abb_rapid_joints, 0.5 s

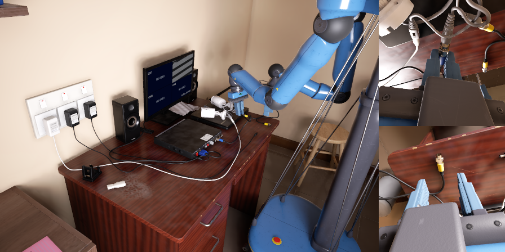R joints -18 -14 124 0 -110 -160, 327 -135 82, 0 1 -100, 3 100 1, 48. L joints -31 22 78 9 -111 5, 452 -45 75, -22 -3 -97, -46 -88 13, 11. Torso joints 677. Base. Camera -55 1230 708, 48 -74 -48, -83 -56 3
T_ROB_R: MoveAbsJ [-18.0,-13.9,124.3,0.3,-110.3,-160.2], vmax, fine, tool0;
T_ROB_R: g_MoveTo 47.9;
T_ROB_L: MoveAbsJ [-31.1,22.5,78.4,8.5,-110.8,5.2], vmax, fine, tool0;
T_ROB_L: g_MoveTo 11.5;
Set_torso [676.6];
Set_base [0.0,0.0,0.0];

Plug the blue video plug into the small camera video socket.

T_ROB_R: MoveAbsJ [-17.9,-13.9,124.3,0.3,-110.3,-160.2], vmax, fine, tool0;
T_ROB_L: MoveAbsJ [-35.8,23.1,72.3,1.1,-106.8,5.5], vmax, fine, tool0;
T_ROB_L: g_MoveTo 26.5;
Set_base [-0.1,0.2,0.0];
